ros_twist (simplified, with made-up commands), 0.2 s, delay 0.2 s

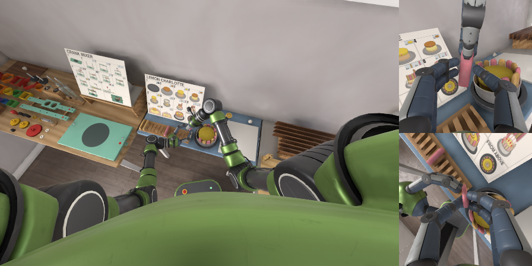R 490 -16 184, 26 22 -94, 55 -84 -5, 5, tips 0 -12 145, 12 11 146, -12 11 147. L 487 9 153, 56 -83 6, -78 -55 -31, 24, tips 0 22 145, 12 -19 147, -12 -20 147. Base. Camera 94 -8 933, 41 -6 -91, -14 -99 0

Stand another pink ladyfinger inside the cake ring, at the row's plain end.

right_twist: {linear: {x: 0.031, y: -0.056, z: 0.012}, angular: {x: -0.14, y: 0.30, z: -1.45}}
right_gripper: {position: 0.000}
right_thumb: {thumb_x: 0.000, thumb_y: 0.000, thumb_z: 0.000}
right_index: {index_x: 0.000, index_y: 0.000, index_z: 0.000}
right_middle: {middle_x: 0.000, middle_y: 0.000, middle_z: 0.000}
left_twist: {linear: {x: 0.082, y: 0.166, z: -0.056}, angular: {x: 0.52, y: 0.74, z: 1.34}}
left_gripper: {position: 0.075}
left_thumb: {thumb_x: 0.000, thumb_y: 0.086, thumb_z: 0.001}
left_index: {index_x: 0.000, index_y: -0.082, index_z: 0.001}
left_middle: {middle_x: 0.000, middle_y: -0.079, middle_z: -0.004}
cmd_vel: {linear: {x: 0.000, y: 0.000}, angular: {z: 0.00}}
